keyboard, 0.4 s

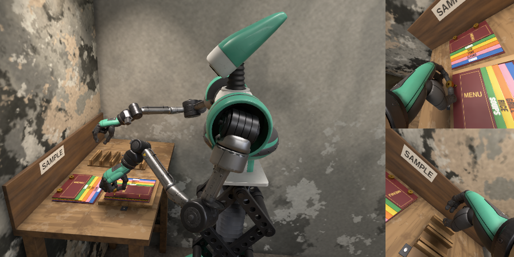R -414 502 1108, -33 94 -5, -93 -34 -13, 21, tips 15 29 125, 24 65 125, 6 65 125, -10 40 66, -21 39 60. L -273 592 825, 0 100 0, 95 0 30, 7, tips 18 -31 106, 18 -61 108, 6 -45 62, -10 -43 56, -22 -41 51. Base. Camera 1500, 2 35 94, 100 -6 0

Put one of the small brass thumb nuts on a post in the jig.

L> a1 f12 w3 x7
